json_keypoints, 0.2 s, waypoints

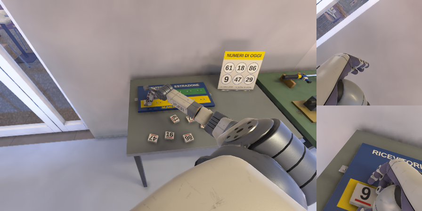R 648 -407 45, 26 35 -90, 81 -58 1, 32, tips 14 15 125, 15 79 125, 6 44 74, -10 40 66, -22 39 60. L 527 48 594, 21 -97 11, -98 -21 -4, 96, tips 15 12 123, 21 -106 124, 4 -106 125, -13 -107 122, -28 -104 102. Base. Head -40 48. Camera 110 -50 712, 52 -43 -74, -64 -77 0
{"right": {"points": [616.9, -449.6, 153.3, 627.0, -392.2, 45.3, 668.9, -422.1, 45.6], "thumb": [13.8, 14.9, 124.6], "index": [14.8, 79.2, 125.2], "middle": [6.2, 43.6, 74.2], "ring": [-10.0, 39.9, 65.9], "little": [-21.6, 38.8, 59.5]}, "left": {"points": [502.0, 164.6, 580.9, 470.5, 35.6, 591.7, 583.7, 60.5, 596.3], "thumb": [15.0, 12.0, 123.1], "index": [21.1, -105.6, 124.2], "middle": [4.0, -106.2, 125.3], "ring": [-12.6, -106.9, 121.5], "little": [-28.1, -104.4, 102.2]}, "base": [0.0, 0.0, 0.000], "head": [-0.691, 0.839]}

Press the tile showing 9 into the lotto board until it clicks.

{"right": {"points": [617.5, -449.2, 145.1, 627.4, -391.5, 37.2, 669.6, -421.7, 37.4], "thumb": [14.7, 14.5, 124.6], "index": [14.8, 79.3, 125.2], "middle": [6.2, 43.6, 74.3], "ring": [-10.1, 39.9, 66.0], "little": [-21.4, 38.8, 59.5]}, "left": {"points": [502.9, 164.4, 580.5, 471.4, 35.4, 591.3, 584.6, 60.2, 595.8]}}
